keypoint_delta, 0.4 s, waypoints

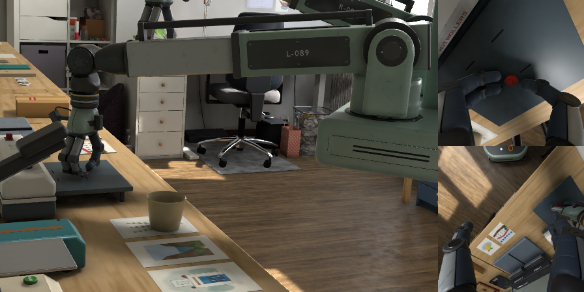R -133 180 1729, 0 100 0, -38 0 -93, 126, tips 0 -75 146, 12 74 147, -12 74 147. L -267 448 1520, 0 100 0, 38 0 93, 29, tips 0 24 130, 12 -23 131, -12 -23 131. Camera 486, 1 24 97, 100 -6 0

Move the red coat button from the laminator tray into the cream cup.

R500500500 L501502500496499492502499507t500496500i500505500m500505500
